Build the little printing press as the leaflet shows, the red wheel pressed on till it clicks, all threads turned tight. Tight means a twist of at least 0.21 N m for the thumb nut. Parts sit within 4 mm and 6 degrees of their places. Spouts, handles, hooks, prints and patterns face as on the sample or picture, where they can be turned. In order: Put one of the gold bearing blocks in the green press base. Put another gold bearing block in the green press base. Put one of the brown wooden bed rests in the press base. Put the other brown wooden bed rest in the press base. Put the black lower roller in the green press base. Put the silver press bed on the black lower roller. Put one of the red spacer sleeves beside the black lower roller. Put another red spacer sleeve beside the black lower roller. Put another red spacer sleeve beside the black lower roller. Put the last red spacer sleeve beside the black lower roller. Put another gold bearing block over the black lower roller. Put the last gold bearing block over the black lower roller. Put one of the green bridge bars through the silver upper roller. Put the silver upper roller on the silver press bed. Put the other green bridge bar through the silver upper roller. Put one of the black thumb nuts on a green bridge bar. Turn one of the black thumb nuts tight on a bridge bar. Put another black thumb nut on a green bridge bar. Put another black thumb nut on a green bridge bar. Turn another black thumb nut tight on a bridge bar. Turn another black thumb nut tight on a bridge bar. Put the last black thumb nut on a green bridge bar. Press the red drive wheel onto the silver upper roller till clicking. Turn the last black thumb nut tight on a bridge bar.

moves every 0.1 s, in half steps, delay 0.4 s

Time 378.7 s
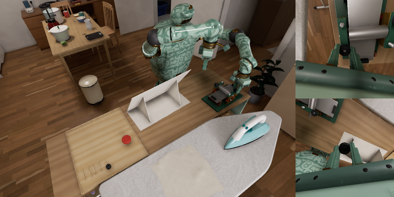C546 R576642446500600500466500406026e508604465 L638699449500600500490500599025e647637521

L500498502500552500500
L500498502500526500500
hold
hold
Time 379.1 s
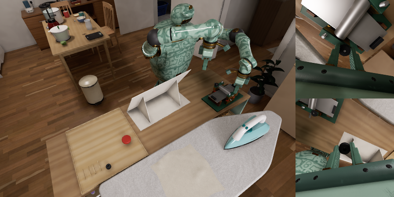C546 R577642446500600500466500406026e508604465 L638699449501600500572500570025e647636521

L498498502500488500512
L498498502500470502500
L500498502500436502500
L500498502500406500500
